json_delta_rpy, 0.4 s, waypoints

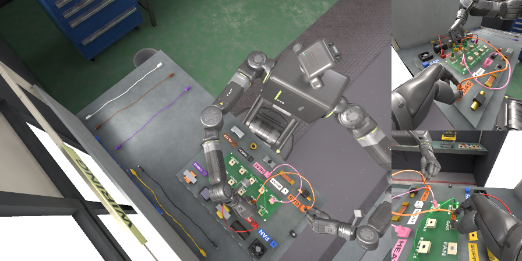R 566 90 83, -49 25 -83, 46 89 0, 2, tips 17 34 124, 17 57 126, 6 45 62, -10 43 55, -22 41 51. L 453 310 75, -39 -49 -78, -74 67 -5, 3, tips 15 -33 124, 16 -56 126, 6 -45 63, -10 -43 56, -22 -42 51. Base. Camera 738 -86 1169, -27 -19 -94, -56 83 -1

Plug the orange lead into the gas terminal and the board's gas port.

{"right": {"position": {"x": 0.6, "y": -1.0, "z": -2.0}, "rotation": {"roll": -0.2, "pitch": -0.3, "yaw": -0.2}, "grip": 0.00, "thumb": {"thumb_x": 2.7, "thumb_y": 17.0, "thumb_z": -6.1}, "index": {"index_x": 2.3, "index_y": -17.8, "index_z": -7.2}, "middle": {"middle_x": 0.0, "middle_y": -0.8, "middle_z": 0.6}, "ring": {"ring_x": -0.1, "ring_y": 0.3, "ring_z": -0.2}, "little": {"little_x": 0.5, "little_y": -0.3, "little_z": 0.5}}, "left": {"position": {"x": 0.6, "y": -0.3, "z": -2.0}, "rotation": {"roll": 0.2, "pitch": -0.2, "yaw": -0.1}, "grip": 0.00, "thumb": {"thumb_x": 1.0, "thumb_y": -7.6, "thumb_z": -2.1}, "index": {"index_x": 1.0, "index_y": 8.1, "index_z": -2.8}, "middle": {"middle_x": 0.0, "middle_y": 0.0, "middle_z": 0.5}, "ring": {"ring_x": -0.1, "ring_y": -0.2, "ring_z": -0.4}, "little": {"little_x": 0.7, "little_y": 0.8, "little_z": 0.8}}, "base": {"forward": 0.1, "left": 0.1, "turn_left": 0.0}}
